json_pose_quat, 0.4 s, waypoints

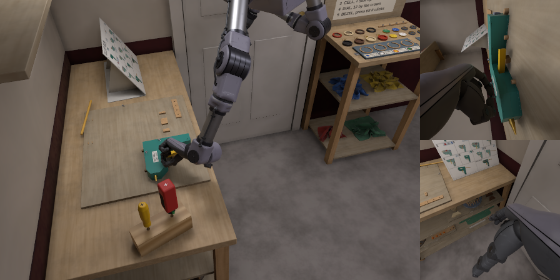R 222 -64 1049, -37 44 -82, 92 6 -39, 96, tips 15 -12 123, 26 105 124, 5 106 125, -16 106 122, -40 102 103. L 82 676 929, 53 67 -52, -83 54 -15, 0, tips 15 -35 108, 21 -53 110, 5 -43 68, -12 -41 61, -27 -38 55. Base. Camera -633 1236 1846, 47 -56 -68, -79 -61 -4
{"right": {"position": [0.222, -0.064, 1.049], "rotation": [0.299, -0.686, -0.663, -0.019], "gripper": 0.096, "thumb": [0.015, -0.012, 0.123], "index": [0.026, 0.105, 0.124], "middle": [0.005, 0.106, 0.125], "ring": [-0.016, 0.106, 0.122], "little": [-0.040, 0.102, 0.103]}, "left": {"position": [0.082, 0.676, 0.929], "rotation": [0.459, -0.447, 0.748, 0.174], "gripper": 0.000, "thumb": [0.015, -0.035, 0.108], "index": [0.021, -0.053, 0.110], "middle": [0.005, -0.043, 0.068], "ring": [-0.012, -0.041, 0.061], "little": [-0.027, -0.038, 0.055]}, "base": [0.000, 0.000, 0.000]}

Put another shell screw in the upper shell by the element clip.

{"right": {"position": [0.223, -0.064, 1.049]}, "left": {"position": [0.082, 0.676, 0.925], "rotation": [0.461, -0.449, 0.746, 0.172], "thumb": [0.016, -0.038, 0.107], "index": [0.021, -0.050, 0.108], "middle": [0.005, -0.043, 0.069], "ring": [-0.011, -0.041, 0.061], "little": [-0.027, -0.039, 0.055]}}
